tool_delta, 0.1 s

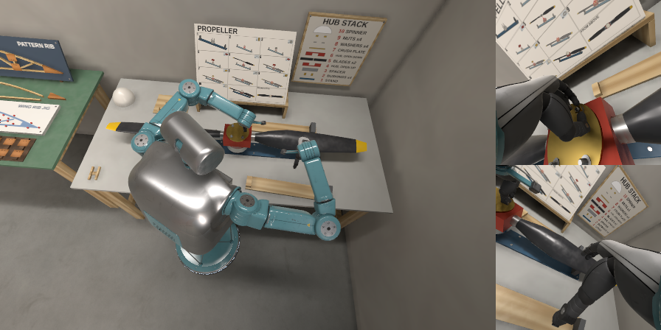R 268 906 549, 0 100 0, 31 0 95, 96, tips 15 -22 118, 21 115 118, 4 117 120. L 19 1030 791, 0 100 -1, 25 -1 -97, 8, tips 17 -30 107, 18 -63 108, 7 -43 73. Base. Camera 1199, 4 88 47, 100 -4 0

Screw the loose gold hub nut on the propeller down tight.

R500500500500500500500t500500500 L498503501501499457501t500500500i500500500m500500499 B500500500
